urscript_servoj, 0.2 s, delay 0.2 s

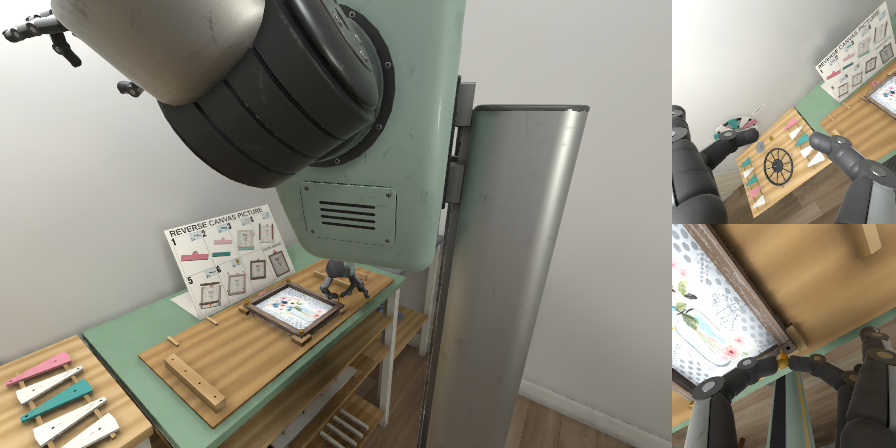R joints 62 86 -125 117 -31 -26 -113, 219 -430 59, 1 0 -100, -76 -65 -1, 9, tips 0 -15 129, 23 88 140, 0 12 131, -23 89 139. L joints 146 33 -99 128 -62 2 -146, 499 12 666, 68 -34 -65, -73 -45 -52, 53, tips 0 36 132, 23 -103 129, 0 -34 134, -23 -102 129. Torso joints 917. Base. Camera -32 434 611, 28 -91 -32, -95 -30 2
servoj([1.0889, 1.4933, -2.1733, 2.0487, -0.5359, -0.4550, -1.9736]) # right
rq_move(237) # right
set_thumb([0.000, -0.015, 0.129]) # right
set_index([0.023, 0.088, 0.140]) # right
set_middle([0.000, 0.012, 0.131]) # right
set_ring([-0.023, 0.089, 0.139]) # right
servoj([2.5440, 0.5829, -1.7314, 2.2373, -1.0802, 0.0331, -2.5463]) # left
rq_move(148) # left
set_thumb([0.000, 0.036, 0.132]) # left
set_index([0.023, -0.103, 0.129]) # left
set_middle([0.000, -0.034, 0.134]) # left
set_ring([-0.023, -0.102, 0.129]) # left
set_torso([0.917])
set_base([0.000, 0.000, 0.0000])

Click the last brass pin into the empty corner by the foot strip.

servoj([1.0790, 1.5079, -2.1784, 2.0526, -0.5187, -0.4559, -1.9920]) # right
rq_move(255) # right
set_thumb([0.000, -0.012, 0.128]) # right
set_middle([0.000, 0.009, 0.130]) # right
rq_move(147) # left
set_index([0.023, -0.102, 0.130]) # left
set_middle([0.000, -0.035, 0.134]) # left
set_base([0.000, 0.000, 0.0002])
